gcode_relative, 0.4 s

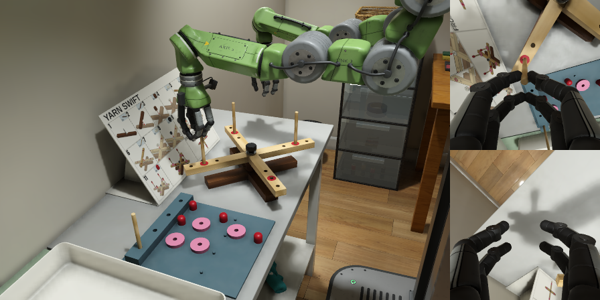R 557 -333 140, 0 0 -100, -72 70 0, 45, tips 19 -30 147, 18 30 147, -18 30 146, -18 -30 146. L 610 151 186, 0 0 -100, -93 37 0, 5, tips 19 9 146, 18 -11 146, -18 -5 145, -18 6 145. Base. Camera 143 1050 703, 34 -80 -49, -93 -36 -5

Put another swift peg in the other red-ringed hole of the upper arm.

T1 G91 G1 X0.0 Y0.0 Z0.0 A0.0 B0.0 C0.0 S44.8
T2 G91 G1 X0.0 Y-0.5 Z-9.9 A0.0 B0.0 C0.0 S6.8
T2 M100 (thumb) 0.0 10.8 4.4
T2 M100 (index) 0.0 -15.7 6.5
T2 M100 (middle) 0.0 -13.6 6.7
T2 M100 (ring) 0.0 13.7 5.8
